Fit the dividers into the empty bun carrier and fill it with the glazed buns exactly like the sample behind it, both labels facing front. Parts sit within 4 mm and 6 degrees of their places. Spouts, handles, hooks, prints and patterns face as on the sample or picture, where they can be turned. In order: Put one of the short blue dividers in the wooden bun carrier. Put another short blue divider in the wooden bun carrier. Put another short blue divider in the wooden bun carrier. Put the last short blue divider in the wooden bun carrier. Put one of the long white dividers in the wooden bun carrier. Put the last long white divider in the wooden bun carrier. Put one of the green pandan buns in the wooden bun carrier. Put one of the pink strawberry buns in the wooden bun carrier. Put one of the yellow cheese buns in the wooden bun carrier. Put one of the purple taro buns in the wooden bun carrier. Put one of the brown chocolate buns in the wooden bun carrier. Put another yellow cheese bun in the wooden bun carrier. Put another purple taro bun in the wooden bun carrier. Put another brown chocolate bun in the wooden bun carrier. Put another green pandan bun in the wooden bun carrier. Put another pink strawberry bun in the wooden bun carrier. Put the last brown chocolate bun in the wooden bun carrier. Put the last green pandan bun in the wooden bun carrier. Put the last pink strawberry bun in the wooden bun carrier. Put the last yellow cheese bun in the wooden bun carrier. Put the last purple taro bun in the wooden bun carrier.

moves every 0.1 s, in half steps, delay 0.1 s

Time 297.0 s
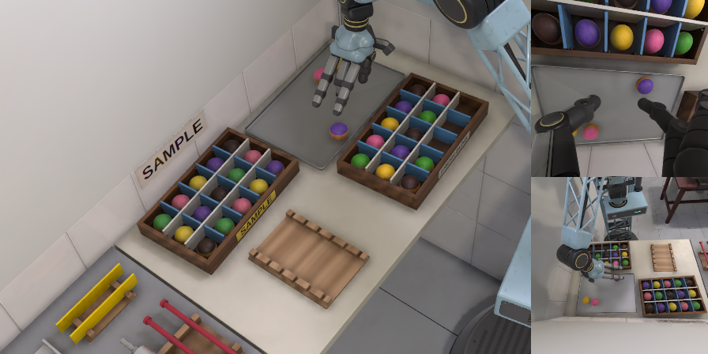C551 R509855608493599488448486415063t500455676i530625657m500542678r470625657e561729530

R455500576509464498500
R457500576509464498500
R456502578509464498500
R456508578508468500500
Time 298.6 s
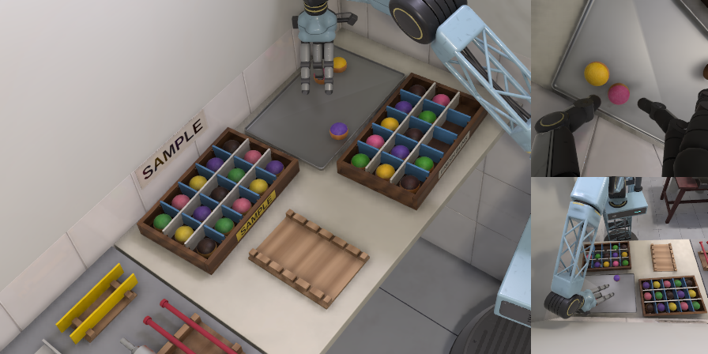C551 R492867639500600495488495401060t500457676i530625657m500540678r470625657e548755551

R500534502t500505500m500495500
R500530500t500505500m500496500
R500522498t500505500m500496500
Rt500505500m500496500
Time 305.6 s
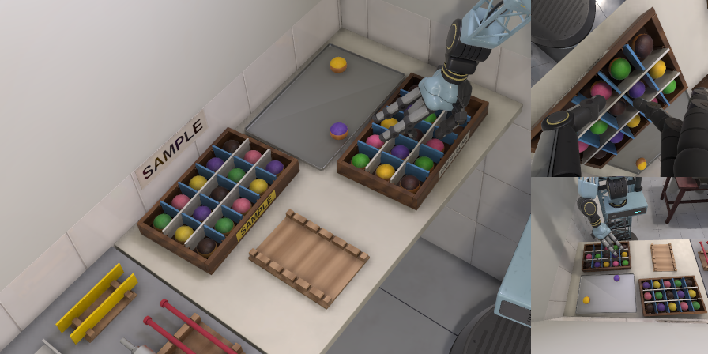C551 R553859564470595496406470485046t500464676i530620661m500533678r470621660e603704499

hold
hold
Ri500502498
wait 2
R490502500t500496500m500504501
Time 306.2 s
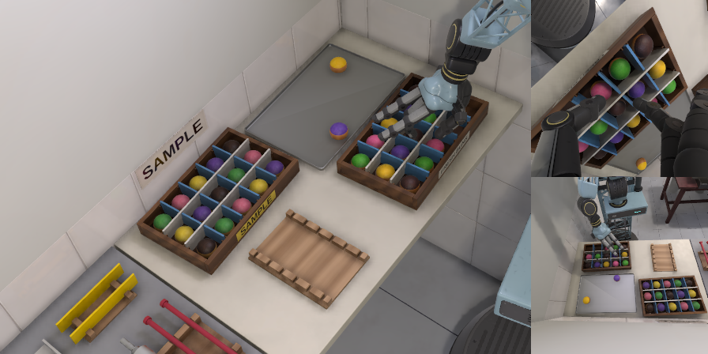C551 R553859564470595496406469485046t500464676i530623659m500533678r470622660e603704499

R476506497t500493500m500507501
R470510497t500491500m500509500
R472514498
R482516498
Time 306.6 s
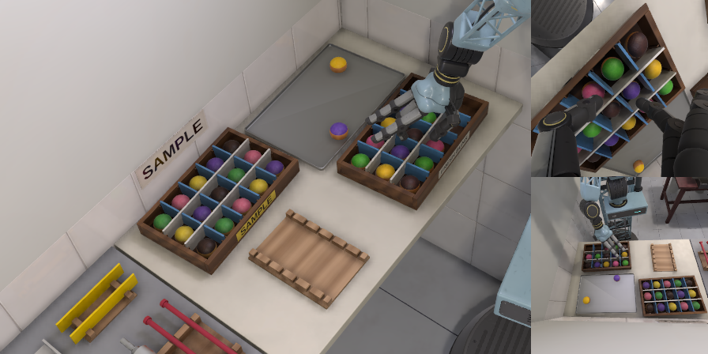C551 R547861563470595495406470485061t500457676i530623659m500541678r470622660e598705501

R492516498500500502500m500501500
R502510500
R508504502t500499500
R508502500
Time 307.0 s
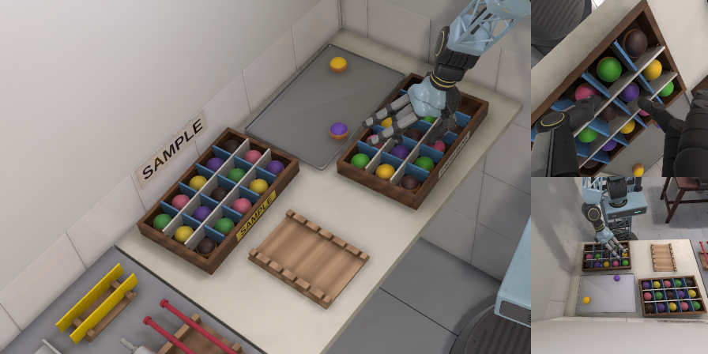C551 R547863563469595495406469486063t500456676i530623659m500542678r470622660e596705502

R510502500t500498500
hold
R504500501
hold
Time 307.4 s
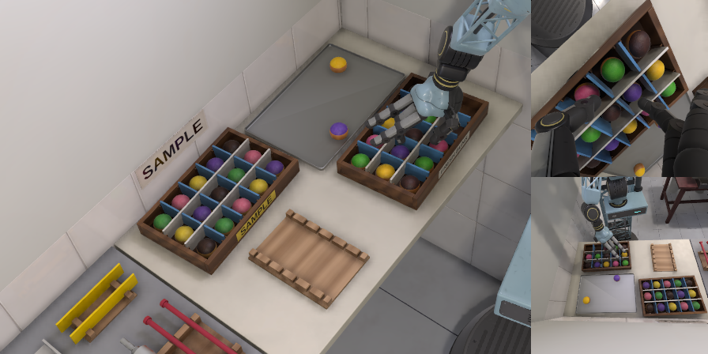C551 R548863563469595495406469485063t500456676i530623659m500542678r470622660e597705502

Rt500498500
hold
R500490500t500498500
R498476502
R489466522t500500501
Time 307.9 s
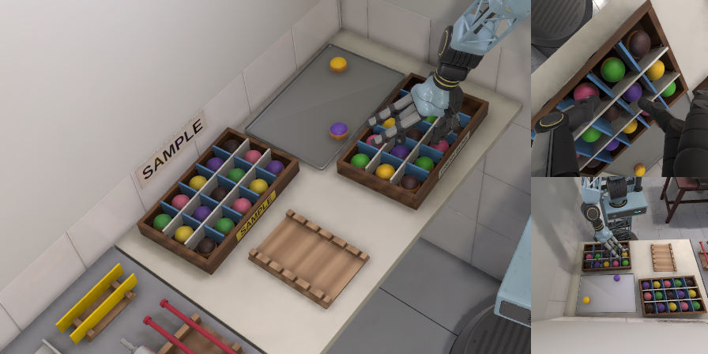C551 R548862563469595495406469485064t500455676i530623659m500542678r470622660e599705501

R475464550500498498500t500501500
R459472575501494496500e449516519
R452486588501490494500
R449496593502486492500
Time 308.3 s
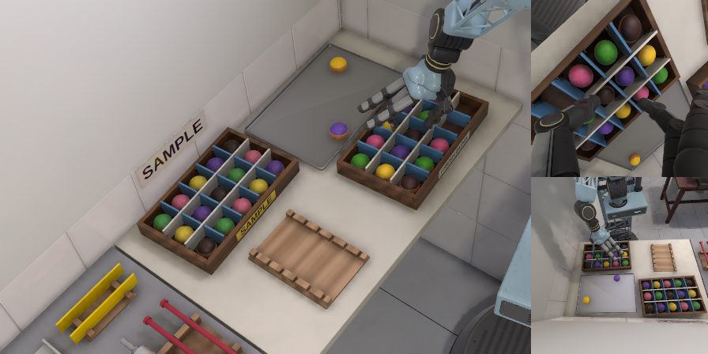C551 R542855575471596495406471483064t500455676i530623659m500542678r470622660e590707505

R450500597502486492500
R450500597502486492500
R450500596504486493500
R448500595504486493500e430550550
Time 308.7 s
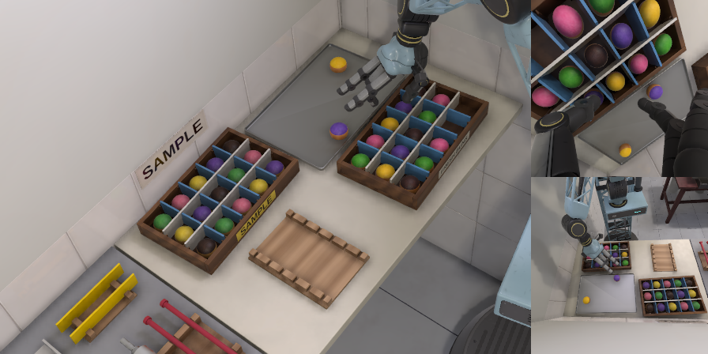C551 R531855595478597493407477472064t500455676i530623659m500542678r470622660e573717516

R449500593504486493500e434552549
R448502595506488493500e441554553
R452500596506488493500e447556554
R450500596506486493500e451560557
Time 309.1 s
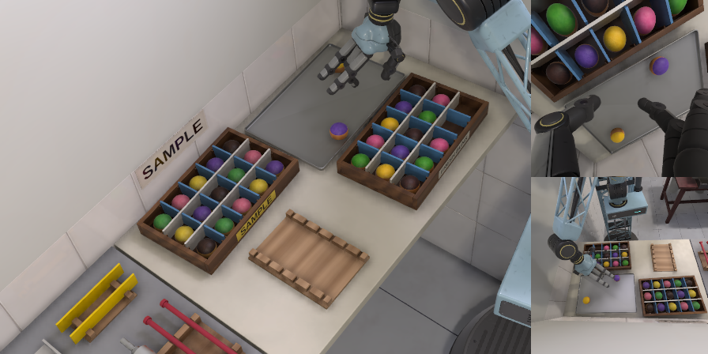C551 R520855616485599493409484462064t500455676i530623659m500542678r470622660e560729528

R448500595505486495500e455564558
R449502593505486495500
R451506594506486493500
R455520584505490495500
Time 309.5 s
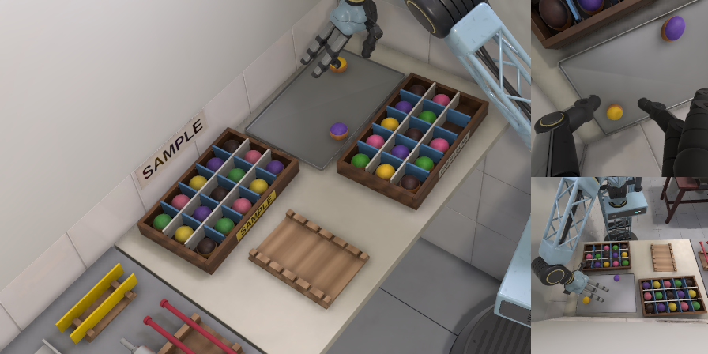C551 R509855636491599494413490452064t500455676i530623659m500542678r470622660e550744541

R464538570502494498500
R478544542
R490540518
R500524502
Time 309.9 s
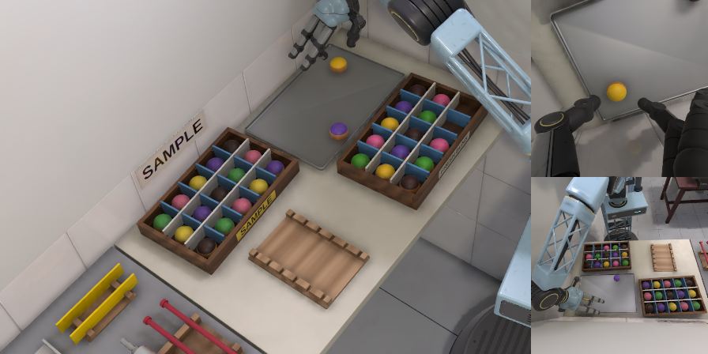C551 R502863649494600495415492449064t500455676i530623659m500542678r470622660e547756551

hold
R500500498502500500500
hold
hold
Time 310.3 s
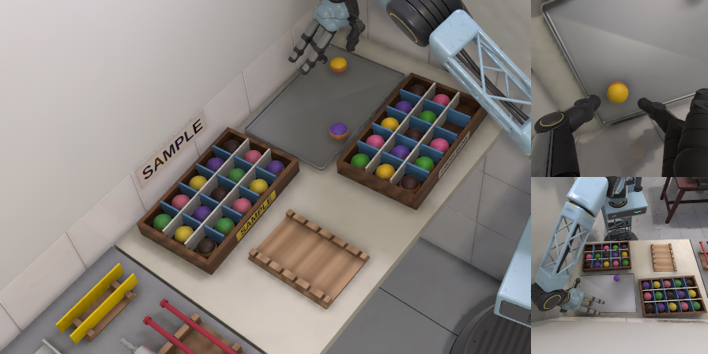C551 R503865648493600496415492449064t500455676i530623659m500542678r470622660e547755550

hold
R502510500t500502500i500502498m500498500r500503497e494506499
R502520500t500505500m500495500e491512502
R502532500m500495500
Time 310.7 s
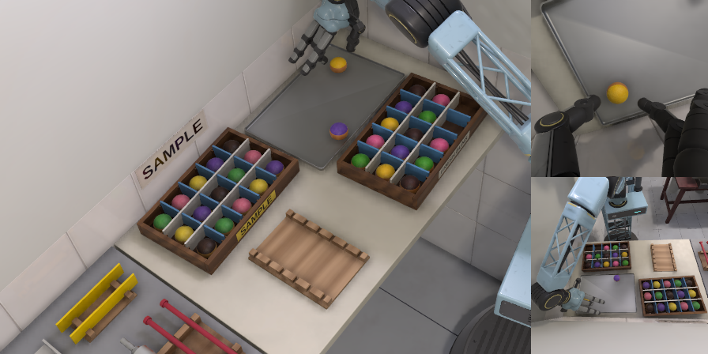C551 R503867648493600496415492449061t500456676i530622659m500541678r470621660e546757550

R502534502t500505500m500495500
R502530500t500505500m500495500
R500524500t500505500m500495500
Rt500505500m500495500
